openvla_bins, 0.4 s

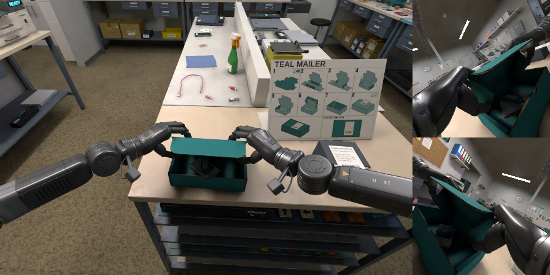R 94 35 609, -51 22 83, -38 -93 1, 50, tips 15 14 125, 21 80 126, 4 79 125, -13 79 122, -28 81 109. L -76 23 622, 59 29 75, -49 87 5, 49, tips 15 -15 124, 21 -79 125, 4 -78 125, -12 -79 122, -27 -81 109. Base. Head 3 42. Camera 551, 0 -73 -68

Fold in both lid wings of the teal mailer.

138 127 127 125 130 127 134 127 126 128 128 131 128 128 129 128 128 129 128 128 129 128 121 126 129 124 123 127 125 128 128 128 128 129 128 128 128 128 128 128 128 128 128 128 128 128 128 128 128
